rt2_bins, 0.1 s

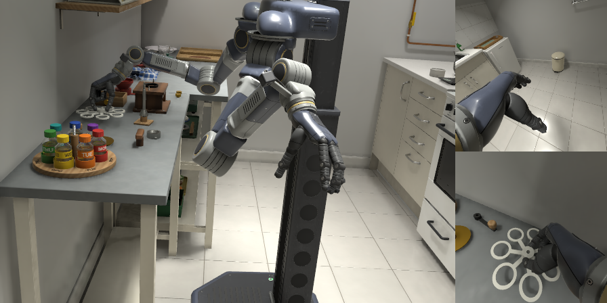R 611 -260 58, -1 42 -91, 100 3 0, 16, tips 15 24 124, 15 66 125, 7 44 65, -10 41 59, -22 40 53. L 63 645 185, 24 34 -91, 64 -76 -12, 96, tips 15 12 123, 21 -106 124, 4 -106 125, -13 -107 122, -28 -104 102. Base. Camera 289 1512 546, -8 -94 -34, -100 6 7

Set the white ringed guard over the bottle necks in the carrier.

0 128 144 137 128 128 133 254 128 128 128 128 128 128 128 128 128 128 129 127 128 128 128 128 128 128 128 128 128 0 128 128 128 128 128 128 128 128 128 128 128 128 128 128 128 128 128 128
